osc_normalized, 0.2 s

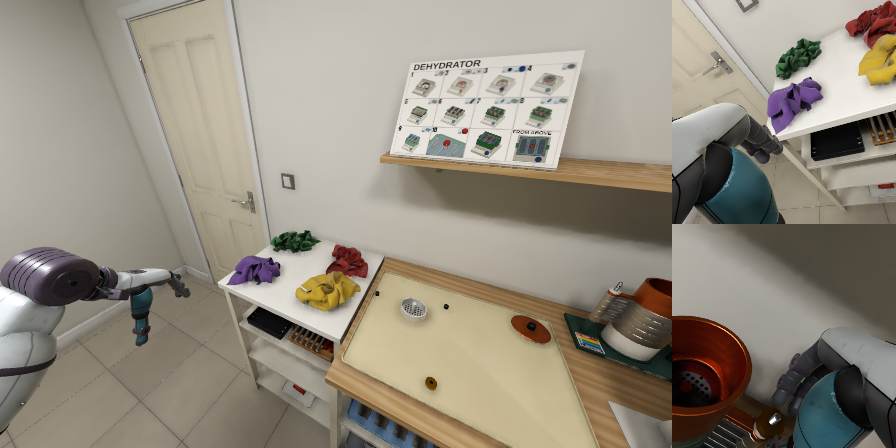R 767 -854 220, 3 0 -100, 96 -26 3, 32, tips 21 31 153, 34 83 154, 9 83 154. L 418 551 212, 0 1 -100, -98 -18 0, 119, tips 21 14 152, 30 -130 154, 6 -130 154. Base. Camera 134 22 684, 86 22 -47, 25 -97 0

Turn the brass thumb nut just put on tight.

[0.026, 0.088, -0.001, 0.000, 0.000, 0.000, 0.47, 0.000, 0.000, 0.000, 0.000, 0.000, 0.000, 0.000, 0.000, 0.000, 0.000, 0.000, 0.000, 0.000, 0.000, 0.000, -1.00, 0.000, 0.000, 0.000, 0.000, 0.000, 0.000, 0.000, 0.000, 0.000, 0.000, 0.000, 0.000]
